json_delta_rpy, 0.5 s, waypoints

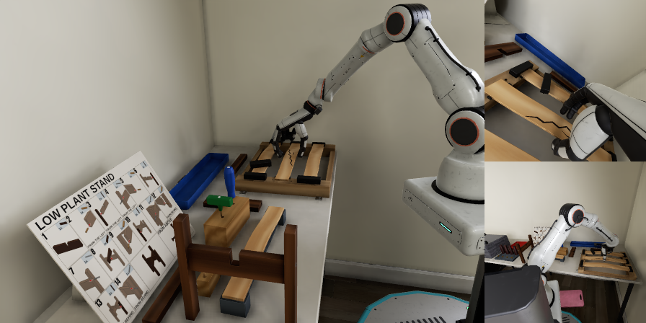R 413 -574 81, 0 0 -100, 92 -39 0, 60, tips 21 26 177, 34 107 179, 9 107 178, -14 57 94, -30 55 84. Camera 761 832 614, -10 -93 -36, -99 12 -5

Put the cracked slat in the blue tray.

{"arm": {"position": {"x": -0.7, "y": -1.2, "z": -8.4}, "rotation": {"roll": -0.1, "pitch": 0.1, "yaw": -0.3}, "grip": 0.43, "thumb": {"thumb_x": 0.0, "thumb_y": 1.1, "thumb_z": 0.0}, "index": {"index_x": 0.0, "index_y": -2.0, "index_z": 0.0}, "middle": {"middle_x": 0.0, "middle_y": -1.5, "middle_z": 0.0}, "ring": {"ring_x": -0.1, "ring_y": 0.1, "ring_z": -0.4}, "little": {"little_x": 0.3, "little_y": -0.1, "little_z": 0.0}}}
